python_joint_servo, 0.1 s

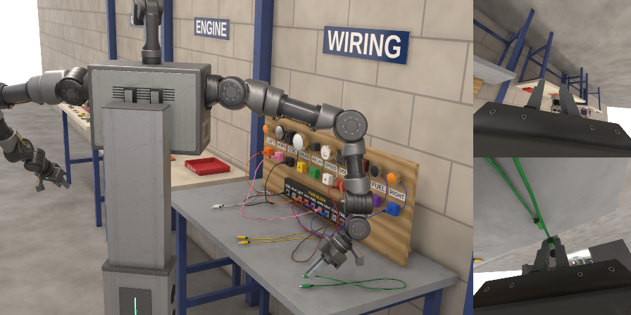R joints -13 81 -94 79 6 42 -17, -65 -538 64, -15 64 -75, -97 -24 -1, 12. L joints 19 84 -84 110 20 -14 70, 383 487 138, 69 -18 -71, 26 97 0, 30. Torso joints 936. Base. Camera -1596 -484 865, 95 12 -27, 13 -99 3
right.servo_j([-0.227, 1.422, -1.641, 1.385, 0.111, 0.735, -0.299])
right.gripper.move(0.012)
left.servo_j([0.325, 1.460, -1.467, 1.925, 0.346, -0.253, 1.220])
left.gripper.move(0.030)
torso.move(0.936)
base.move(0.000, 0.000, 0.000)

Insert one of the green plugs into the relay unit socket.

right.servo_j([-0.267, 1.463, -1.584, 1.456, 0.236, 0.787, -0.101])
right.gripper.move(0.000)
